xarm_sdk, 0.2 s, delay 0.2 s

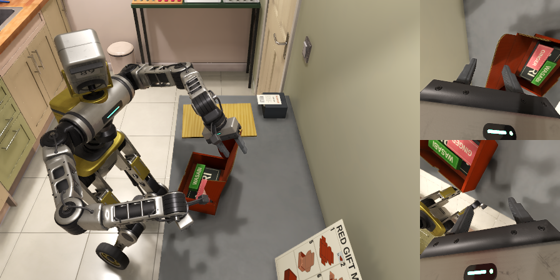R 503 -209 127, -18 35 -92, 82 -47 -34, 76. L 609 -3 288, 49 10 -87, -85 -16 -50, 56. Base. Camera 824 -672 1053, -29 64 -71, 91 42 0
right.set_servo_cartesian([503.0, -208.9, 126.6, -159.9, -11.7, 55.7])
right.set_gripper_position(589)
left.set_servo_cartesian([609.2, -3.4, 287.9, -150.0, 0.1, -79.1])
left.set_gripper_position(434)
base.move(0.0, 0.0, 0.0)

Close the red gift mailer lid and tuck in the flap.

right.set_servo_cartesian([503.9, -183.4, 115.9, -163.4, -19.7, 66.5])
right.set_gripper_position(685)
left.set_servo_cartesian([584.2, -10.2, 258.8, -154.2, 0.0, -79.5])
left.set_gripper_position(333)
